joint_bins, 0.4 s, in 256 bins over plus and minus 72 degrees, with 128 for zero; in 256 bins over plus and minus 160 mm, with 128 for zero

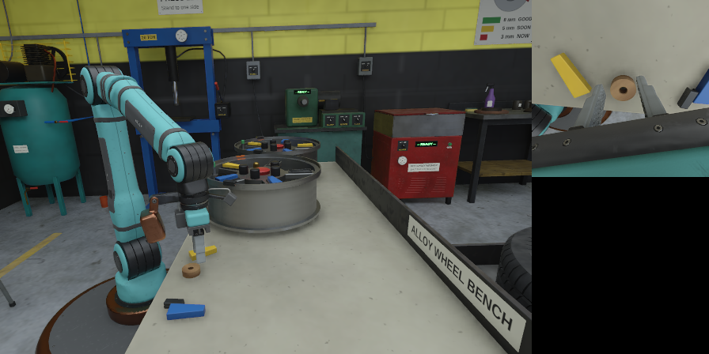R joints 107 -10 124 0 67 113, -73 -440 52, -1 0 -100, -64 -77 0, 44. Base. Camera -564 -931 435, 82 50 -28, 51 -86 -3

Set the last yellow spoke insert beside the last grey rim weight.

119 120 134 128 129 127 103 128 128 128
